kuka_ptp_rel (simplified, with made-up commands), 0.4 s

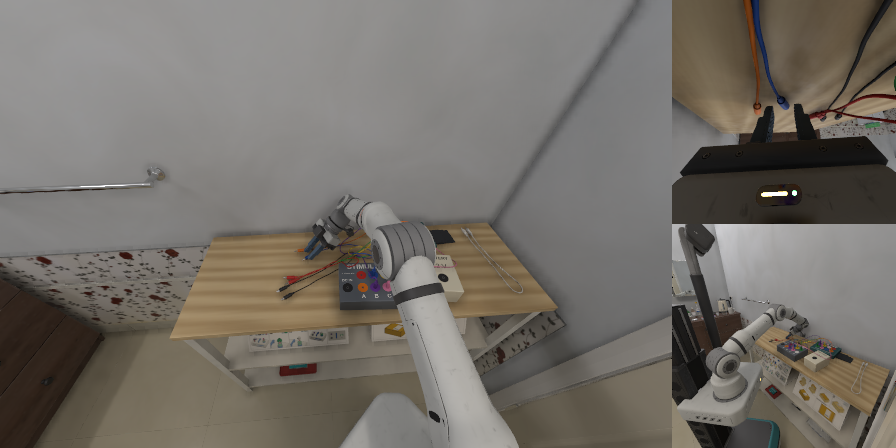R joints -59 63 59 45 76 58, 276 654 25, -67 22 -71, -31 -95 0, 27. Torso joints 407. Base. Head 46 43. Camera -19 210 663, 51 52 -68, 72 -69 0

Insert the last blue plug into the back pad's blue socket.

PTP_REL {A1 -0.01, A2 0.81, A3 -0.10, A4 0.13, A5 -0.50, A6 -0.50}
